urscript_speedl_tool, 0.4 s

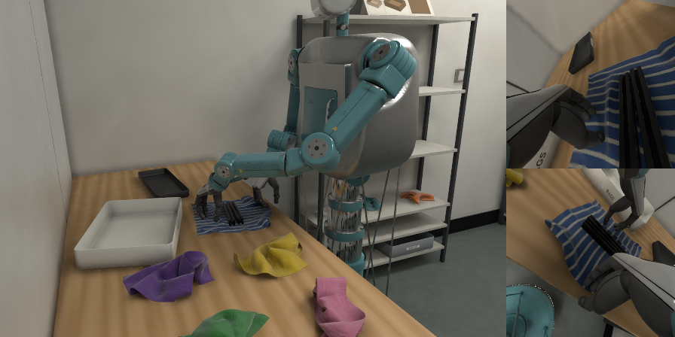R 54 512 1294, 32 95 8, -91 33 -24, 20, tips 15 29 124, 22 64 125, 4 64 125. L -151 518 1194, 0 100 0, 77 0 -64, 34, tips 15 -22 124, 21 -72 125, 4 -72 125. Base. Camera 532, -1 29 96, 100 2 0

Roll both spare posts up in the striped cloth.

speedl(in_tool([-0.001, -0.009, 0.003, 0.03, 0.01, 0.00]), a=5) # right
rq_move(202) # right
set_thumb([0.000, -0.004, 0.000]) # right
set_index([-0.003, 0.003, 0.000]) # right
set_middle([0.000, 0.004, 0.000]) # right
speedl(in_tool([0.000, 0.000, 0.000, 0.00, 0.00, 0.00]), a=5) # left
rq_move(162) # left
set_thumb([0.003, 0.002, 0.000]) # left
set_index([0.000, 0.000, 0.000]) # left
set_middle([0.000, 0.003, -0.002]) # left
set_base([0.000, 0.000, 0.000])
